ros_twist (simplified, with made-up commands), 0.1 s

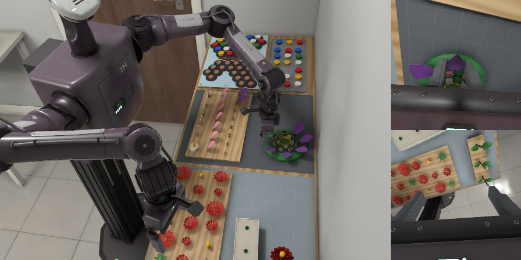R 441 -308 378, 0 0 -100, 0 -100 0, 110. L 497 311 65, -3 0 -100, -29 96 1, 30. Base. Camera 756 -654 1191, -35 59 -73, 91 40 -11

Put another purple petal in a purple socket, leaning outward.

right_twist: {linear: {x: 0.000, y: 0.000, z: 0.000}, angular: {x: 0.00, y: 0.00, z: 0.00}}
right_gripper: {position: 0.110}
left_twist: {linear: {x: 0.002, y: 0.000, z: -0.009}, angular: {x: 0.00, y: 0.00, z: 0.00}}
left_gripper: {position: 0.026}
cmd_vel: {linear: {x: 0.000, y: 0.000}, angular: {z: 0.00}}
